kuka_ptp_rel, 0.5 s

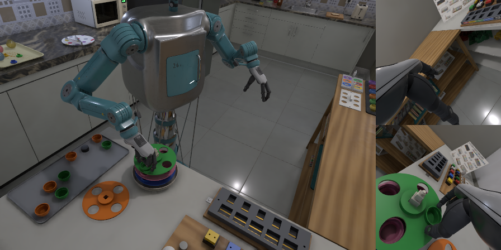R joints -26 38 19 130 42 -66 3, 324 -365 953, 0 0 -100, 99 16 0, 34, tips 15 13 124, 15 80 125, 6 44 67. L joints 3 44 -3 144 32 -96 36, 360 283 1053, 0 0 -100, -100 0 0, 96, tips 15 12 123, 21 -106 124, 4 -106 125. Torso joints 422. Base. Camera 842 -706 1632, -54 58 -61, 69 72 8

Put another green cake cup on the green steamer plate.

R: PTP_REL {A1 -4.78, A2 2.68, A3 9.13, A4 0.40, A5 12.23, A6 -0.87, A7 -6.92}
R: GRIP(34.8)
R: SET_middle({middle_x 0.0, middle_y 0.8, middle_z 4.5})
L: PTP_REL {A1 0.04, A2 -0.01, A3 -0.04, A4 0.16, A5 -0.04, A6 -0.14, A7 0.09}
